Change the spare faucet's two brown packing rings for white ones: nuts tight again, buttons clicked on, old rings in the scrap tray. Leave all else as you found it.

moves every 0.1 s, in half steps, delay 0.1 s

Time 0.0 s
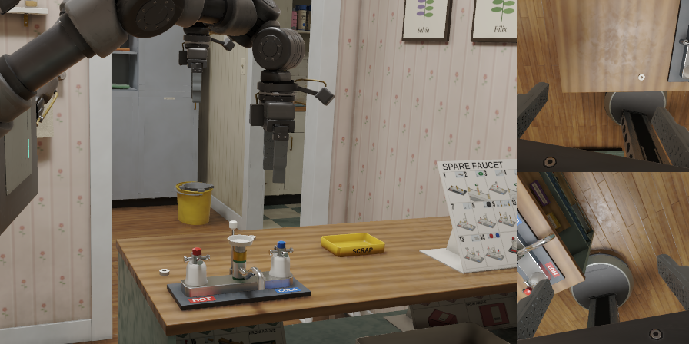C511 R508558533500600501513501401110e456485495 L460538670500600500513500401110e397470672

hold
R500494500 L500494500
R500480500e500482500 L500480500e500482500
R500464500e500464500 L500464500e500464500
R498452498e500452500 L498450498e500452498
R498448498e498452502 L498448498e499452494
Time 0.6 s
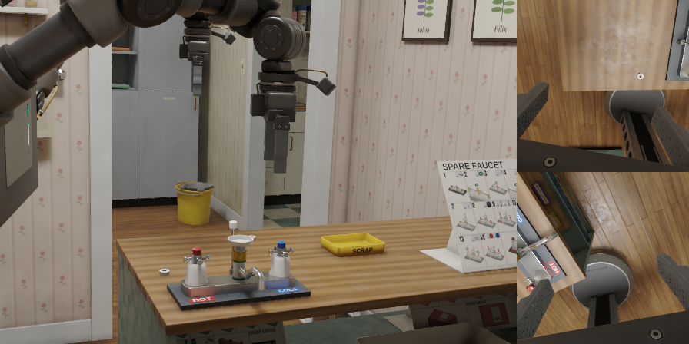C511 R508554533500600501513501401110e456481495 L460534670500600500513500401110e397466672

R500450498e498454502 L500450500e499454496
R500464500e502460498 L500464500e501460504
R500480500e505472495 L500480500e499474510
hold
hold
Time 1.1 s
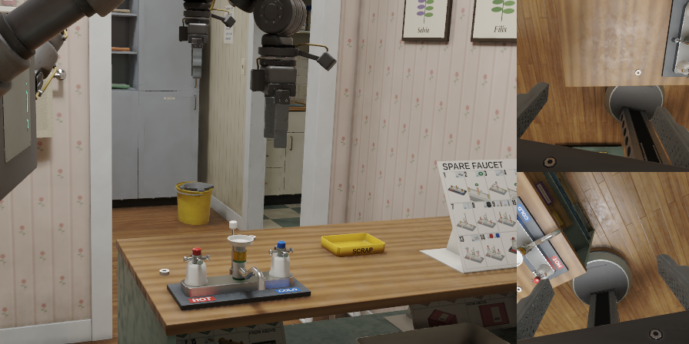C511 R508543533499600501513501401110e456470495 L460523670500600500513500401110e397456672

L500500500
R500498500
hold
B500500498
B500500493
B500500485
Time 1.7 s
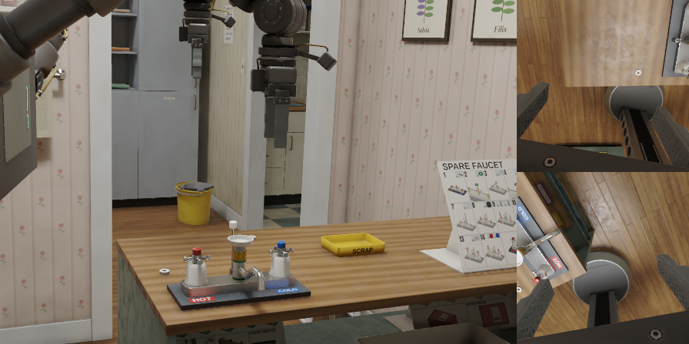C511 R508543533500600501513501401110e456470495 L460523670500600500513500401110e397456672

B500500478
L501498496 B500500472
R499500496 L501498496 B500500466
R499500496 B500500459
L502500498 B500500453
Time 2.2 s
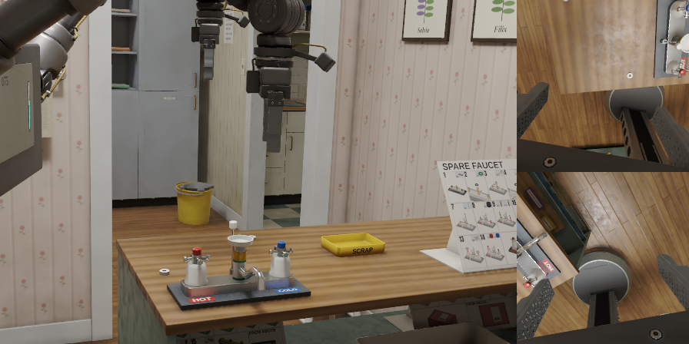C511 R505543519500600501504501400110e451470486 L470523660500600500504500400110e408456668

B500500447
B500500443
B500500439
L498498498 B500500433
R498498498 B500500431
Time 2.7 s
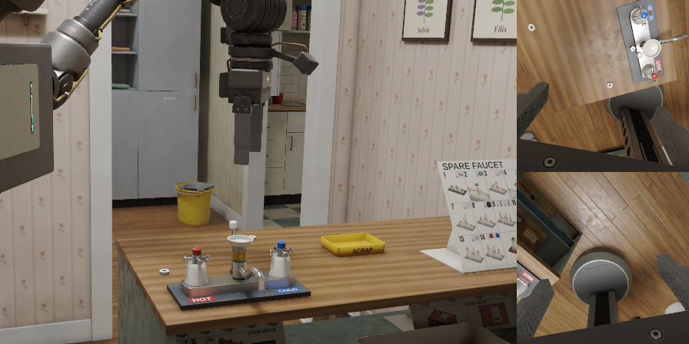C511 R495543488500600501484501401110e435470467 L490523633500600500483500401110e431456654

B500500426
B500500424
R498500498 L500500498 B500500421
B500500419
B500500417
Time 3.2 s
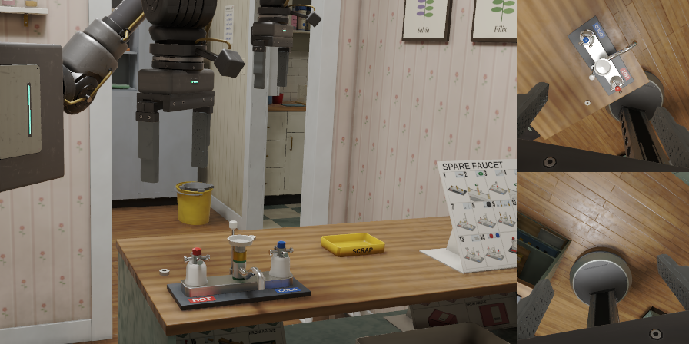C511 R472543451500600501456501410110e408470448 L508523592500600500456500410110e456456628

B500500416
L498498498 B500500417
B500500417
B500500416
B500500419
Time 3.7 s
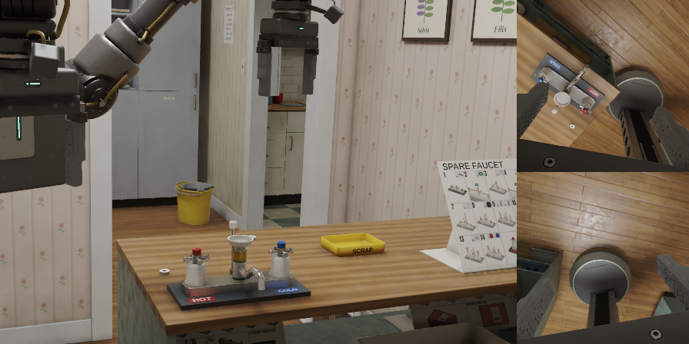C511 R434543419500600501430501428110e372470436 L512523541500600500430500429110e475456592

B500500420
B500500424
B500500426
B500500431
B500500433
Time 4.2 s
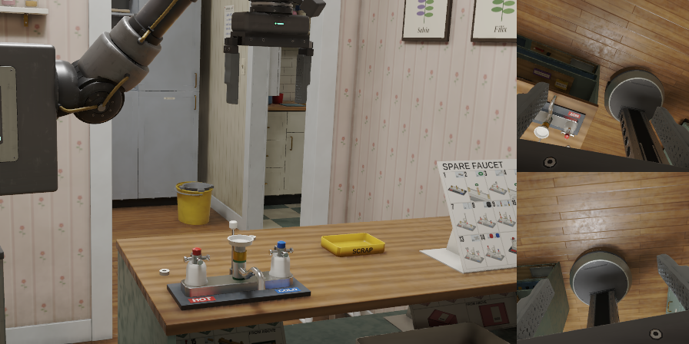C511 R391543402501600501412501452110e337470436 L502523495500600500412500452110e482456555

B500500439
L501500504 B500500443
B500500448
R502500502 B500500454
B500500460
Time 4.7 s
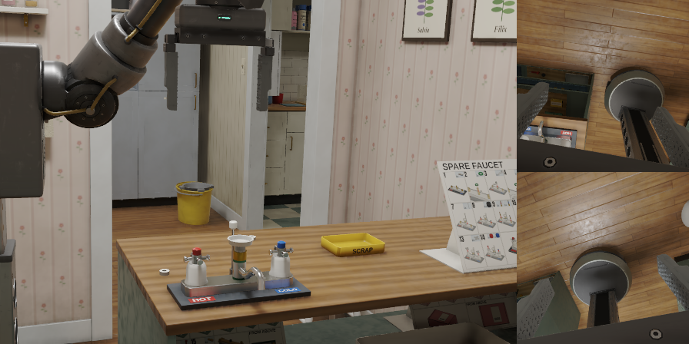C511 R356543397501600501404501473110e311470443 L485523463500600500404500473110e479456526

B500500467
R502498500 L502500502 B500500473
B500500479
B500500487
R502500502 L502498504 B500500493
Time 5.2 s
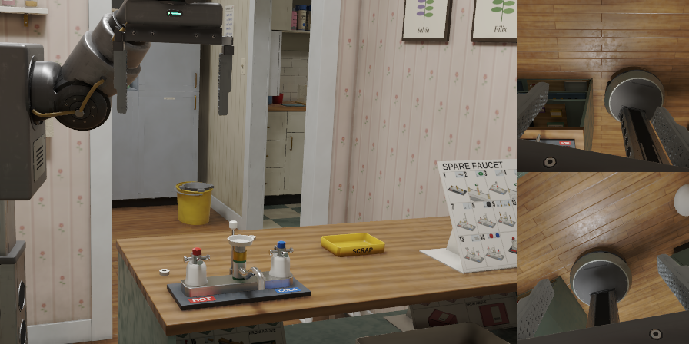C511 R337543398501600501401501485110e299470449 L473523448500600500401500485110e475456511

B496500498
L502500502 B487500501
B475500501
B463500501
B453500500
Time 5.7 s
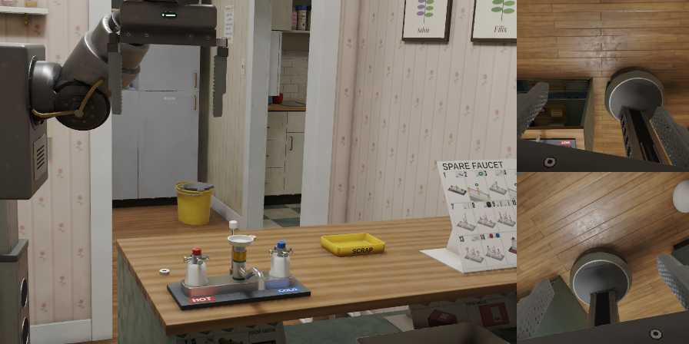C511 R335544402501600501401501486110e297470455 L472524451500600501401500487110e474456515

B446500500
B440500500
B437500501
B438500501
B440500500
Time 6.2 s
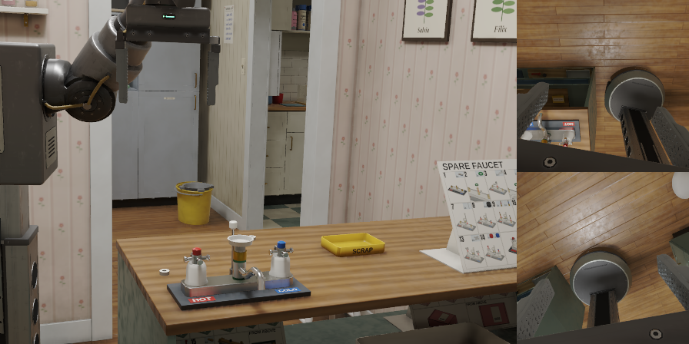C511 R331543434501600501401501486110e293470485 L468523483500600500401500486110e470456546

B444500500
B453500500
B461500500
B473500500
B486500500
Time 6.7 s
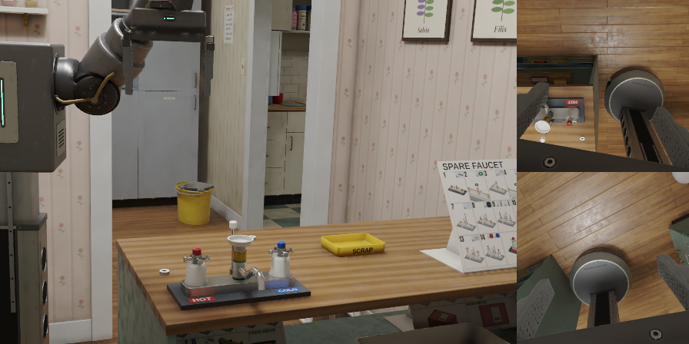C511 R327543463501600500401501486110e289470513 L464523512500600500401500486110e466456574

B496500503
B500500511
B501500523
R504498501 L502500504 B501500536
L505498509 B500500547
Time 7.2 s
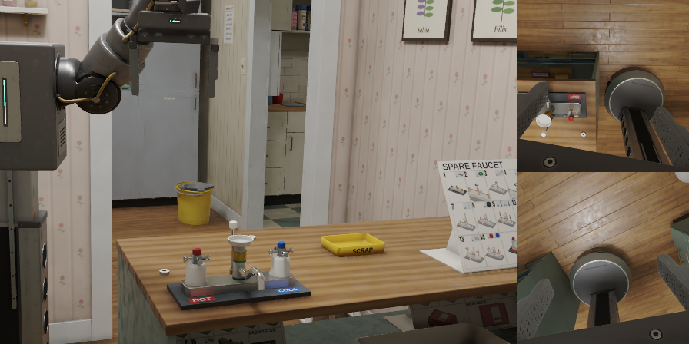C511 R331544464501600501401501483110e292470515 L467523517500600501401500483110e467456581

B500500556
R504498503 B500500562
B500500569
L498500500 B500500574
B500500577
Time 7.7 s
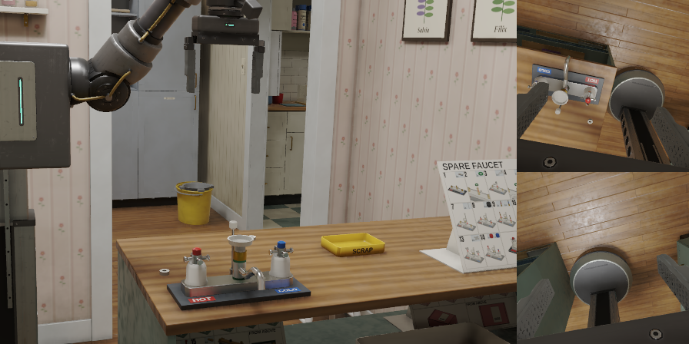C511 R366543465501600501408501462110e317470506 L486523547500600500407500462110e472456609

B500500578
B500500575
R500500500 B500500570
B500500565
B500500559
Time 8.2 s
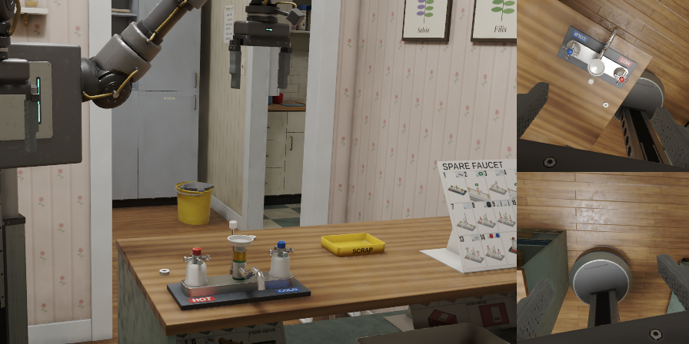C511 R409543478500600501422501437110e350470503 L501523591500600500422500437110e470456645

B500500549
L500500498 B500500539
R496500499 B500500528
R496500497 B500500516
R495500495 L497498494
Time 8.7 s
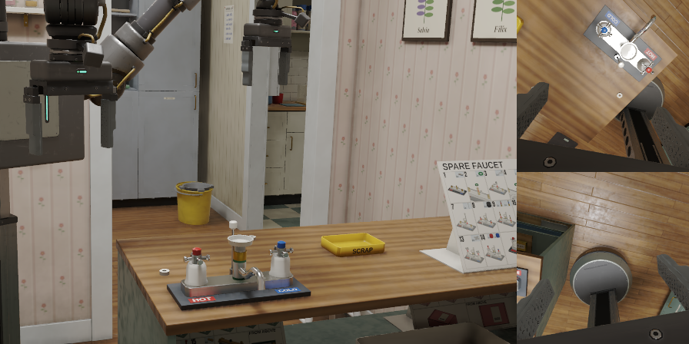C511 R433543492500600501434500425110e370470505 L504523618500600500434500425110e464456667

hold
hold
hold
L500500502
hold
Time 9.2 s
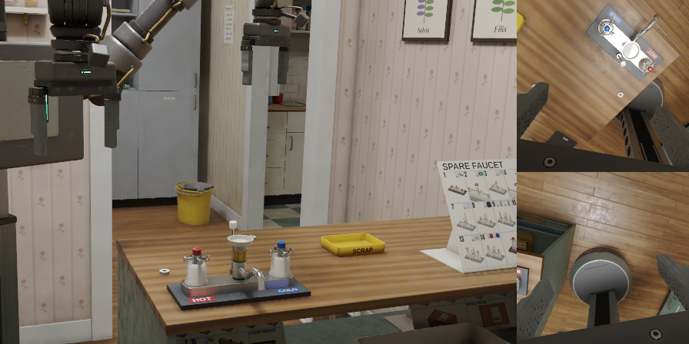C511 R433543491500600501435501424110e371470505 L503523619500600500435500424110e463456667

hold
hold
hold
L500498502
L501496508498502498500
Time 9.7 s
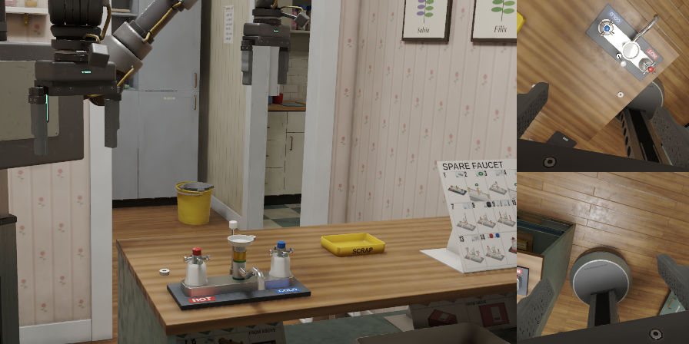C511 R433543491500600501435501424110e371470505 L503523619500600500435500424110e463456667

L502492516
L503486522496504499500
L504482528494506497500
L504482534493506495500e483494538
L505480540493508495500e477492543
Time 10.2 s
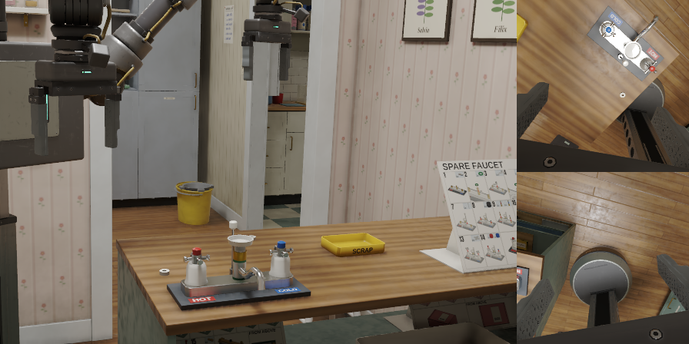C511 R433543492500600501435501424110e371470505 L504520623501600497433499426110e462455673

L504478544491510495500e478496549
L502478548489510493500e475500560
L501478552489512493500e472504566
L499480557487514494500e470508568
L497484559485516492500e469514573
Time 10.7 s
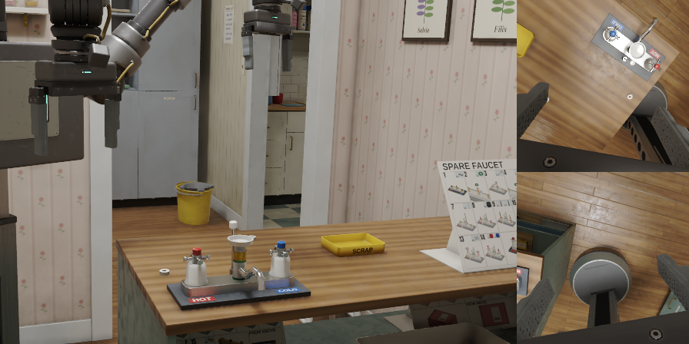C511 R433543492500600501435501424110e371470505 L505515635506599488426496433110e455455687

L495488559485518492500e469522576
L493490557485520490500e470526578
L493496555483522490500e470534578
L490502552482526488500e470542578
L488508546480528488500e473550576
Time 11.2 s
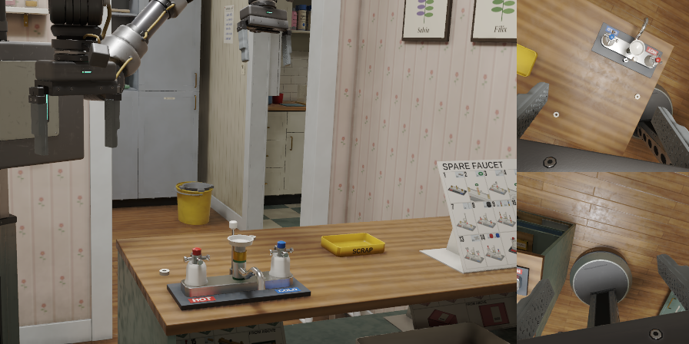C511 R433543492500600501435501424110e371470505 L504512650511595471415494447110e447461708

L486512536480530486500e477556572
L485516528480532484500e481562569
L484520520480534482500e486568562
L487526510478538483500e493578557
L488534498477540481500e504584548
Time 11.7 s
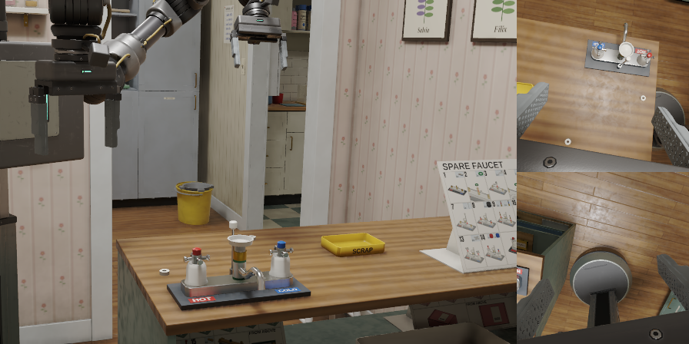C511 R433543492500600501435501424110e371470505 L500516659512586451403499475110e442477727

L490544485478540483500
L492558471478540485500
L494574454480540486500e546602510
L491588433482544488500e563604490
L486596409487548492500e581600470
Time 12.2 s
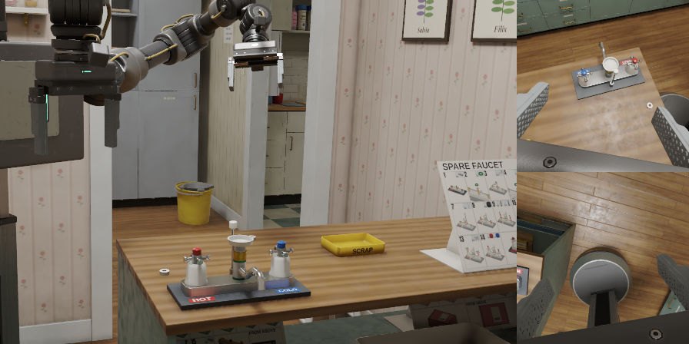C511 R433543492500600501435501424110e371470505 L498527656503574432401511507110e447502736

L478596390491550491500e590590450
L466588379493552489500e590578434
L454576377496554486500e589562420
Re500498500 L444566378498556482500e587542406
L439552385501558478500e582516399
